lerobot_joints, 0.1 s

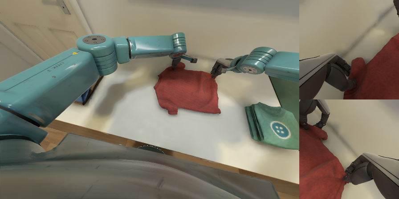R joints 109 48 -118 94 56 -39 60, 630 -258 23, 3 0 -100, 99 14 3, 0, tips 15 41 125, 21 51 125, 4 48 126. L joints 91 0 -92 60 47 -64 67, 660 -36 16, 0 0 -100, -100 7 0, 19, tips 15 -29 124, 21 -61 126, 4 -64 125. Torso joints 199. Base. Head 12 62. Camera 178 13 453, 46 10 -88, 21 -98 0
{"right_j1.pos": 109.2, "right_j2.pos": 47.9, "right_j3.pos": -118.3, "right_j4.pos": 94.3, "right_j5.pos": 56.2, "right_j6.pos": -39.2, "right_j7.pos": 59.9, "right_grip.pos": 0, "right_thumb_x.pos": 15.4, "right_thumb_y.pos": 40.7, "right_thumb_z.pos": 124.9, "right_index_x.pos": 21.5, "right_index_y.pos": 50.8, "right_index_z.pos": 125.4, "right_middle_x.pos": 3.6, "right_middle_y.pos": 47.8, "right_middle_z.pos": 126.1, "left_j1.pos": 91.3, "left_j2.pos": -0.1, "left_j3.pos": -92.1, "left_j4.pos": 59.5, "left_j5.pos": 46.6, "left_j6.pos": -64.1, "left_j7.pos": 66.8, "left_grip.pos": 20, "left_thumb_x.pos": 15.3, "left_thumb_y.pos": -28.7, "left_thumb_z.pos": 124.1, "left_index_x.pos": 21.3, "left_index_y.pos": -60.8, "left_index_z.pos": 125.7, "left_middle_x.pos": 4.4, "left_middle_y.pos": -64.2, "left_middle_z.pos": 125.0, "t1.pos": 199.3, "forward.pos": 0.0, "left.pos": 0.0, "turn_left.pos": 0.0, "pan.pos": 12.0, "tilt.pos": 62.0}

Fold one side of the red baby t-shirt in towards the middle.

{"right_j1.pos": 109.2, "right_j2.pos": 47.9, "right_j3.pos": -118.3, "right_j4.pos": 94.3, "right_j5.pos": 56.2, "right_j6.pos": -39.2, "right_j7.pos": 59.9, "right_grip.pos": 0, "right_thumb_x.pos": 19.5, "right_thumb_y.pos": 75.8, "right_thumb_z.pos": 106.5, "right_index_x.pos": 18.7, "right_index_y.pos": 28.7, "right_index_z.pos": 113.8, "right_middle_x.pos": 5.6, "right_middle_y.pos": 35.6, "right_middle_z.pos": 119.1, "left_j1.pos": 91.2, "left_j2.pos": 0.2, "left_j3.pos": -92.3, "left_j4.pos": 60.2, "left_j5.pos": 46.4, "left_j6.pos": -64.3, "left_j7.pos": 67.2, "left_grip.pos": 11, "left_thumb_x.pos": 15.3, "left_thumb_y.pos": -32.7, "left_thumb_z.pos": 124.2, "left_index_x.pos": 21.3, "left_index_y.pos": -54.8, "left_index_z.pos": 124.7, "left_middle_x.pos": 4.4, "left_middle_y.pos": -60.2, "left_middle_z.pos": 124.9, "t1.pos": 199.2, "forward.pos": 0.0, "left.pos": -0.1, "turn_left.pos": 0.0, "pan.pos": 12.0, "tilt.pos": 62.0}
